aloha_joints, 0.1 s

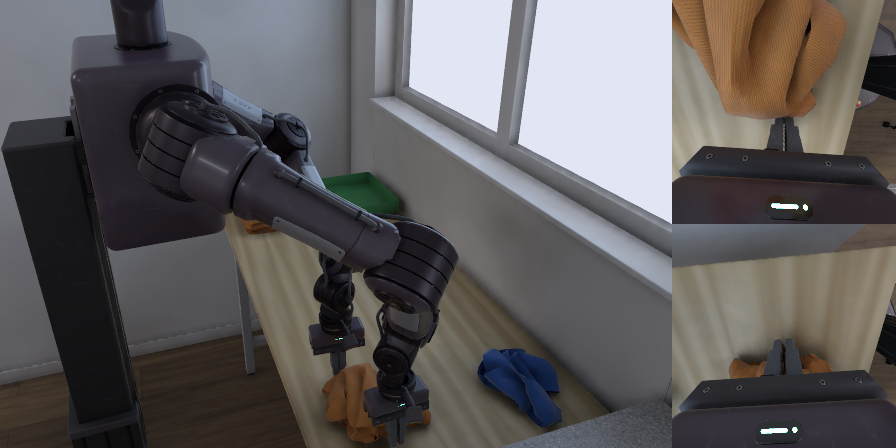R joints 63 36 -122 84 -38 -18 47, 386 -213 36, 4 0 -100, -100 3 -4, 5. L joints 59 5 -120 71 -49 -22 59, 356 3 34, 4 0 -100, -99 14 -4, 2. Torso joints 935. Base. Camera -2 -911 892, 32 83 -45, 93 -37 -1
[1.035, 0.088, -2.090, 1.248, -0.857, -0.377, 1.032, 0.02, 1.105, 0.634, -2.126, 1.458, -0.670, -0.314, 0.825, 0.04, 0.935, 0.000, 0.000, 0.000]

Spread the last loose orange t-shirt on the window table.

[1.080, 0.129, -2.068, 1.335, -0.892, -0.422, 1.071, 0.00, 1.148, 0.679, -2.117, 1.542, -0.695, -0.360, 0.832, 0.05, 0.935, 0.000, 0.000, 0.000]
